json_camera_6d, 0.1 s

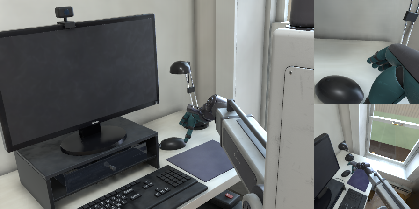R 108 105 1358, -42 80 43, -7 -50 86, 93, tips 15 -10 122, 21 103 119, 4 105 123, -13 105 119, -28 102 98. Camera 618, -6 -94 -33
{"arm": {"position": [0.108, 0.105, 1.358], "rotation": [-0.903, -0.336, -0.267, -0.070, -0.499, 0.864], "gripper": 0.093, "thumb": [0.015, -0.010, 0.122], "index": [0.021, 0.103, 0.119], "middle": [0.004, 0.105, 0.123], "ring": [-0.013, 0.105, 0.119], "little": [-0.028, 0.102, 0.098]}}

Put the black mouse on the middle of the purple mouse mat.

{"arm": {"position": [0.100, 0.111, 1.358], "rotation": [-0.900, -0.339, -0.275, -0.086, -0.481, 0.872], "gripper": 0.093, "thumb": [0.015, -0.008, 0.122], "index": [0.021, 0.101, 0.120], "middle": [0.004, 0.103, 0.123], "ring": [-0.013, 0.103, 0.119], "little": [-0.028, 0.101, 0.099]}}
